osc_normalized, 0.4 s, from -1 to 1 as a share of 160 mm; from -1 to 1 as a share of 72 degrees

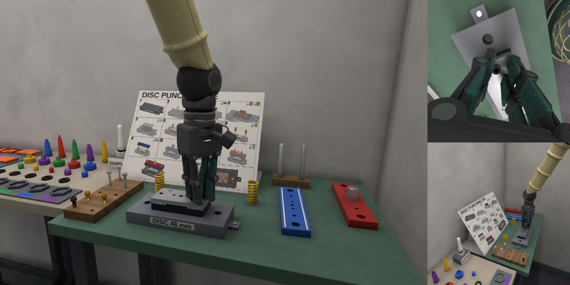R 539 -355 874, 0 1 -100, -64 77 1, 19. Base. Camera 21 -428 1114, 97 8 -24, 8 -100 0

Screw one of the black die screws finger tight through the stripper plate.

[-0.001, -0.003, 0.003, 0.004, -0.005, 0.672, 0.66, 0.000, 0.000, 0.000]
